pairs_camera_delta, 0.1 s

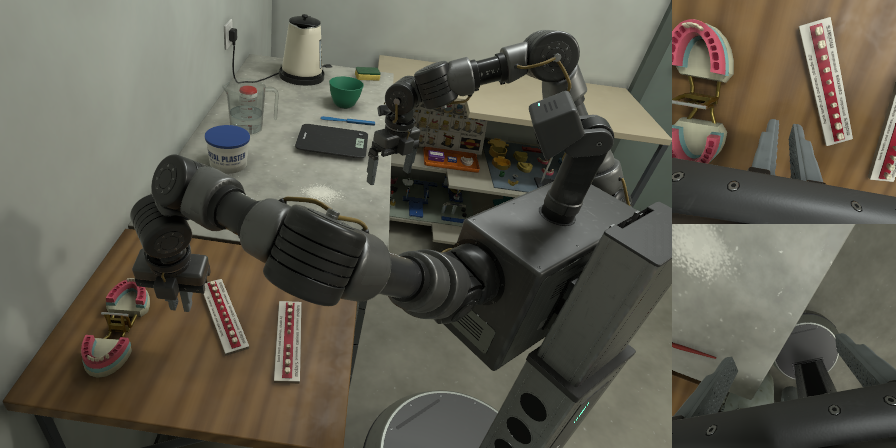R 135 -127 1248, -10 78 61, 81 -29 51, 110. L -278 141 887, -10 67 74, 99 11 2, 14. Base. Camera 774, 10 -78 -61

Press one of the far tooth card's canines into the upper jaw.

R: position x=+0 y=+0 z=+0 | L: position x=+30 y=-9 z=+24 rotation rx=+1.5 ry=-7.6 rz=-6.4 | base forward=+0 left=+0 turn_left=+0.0
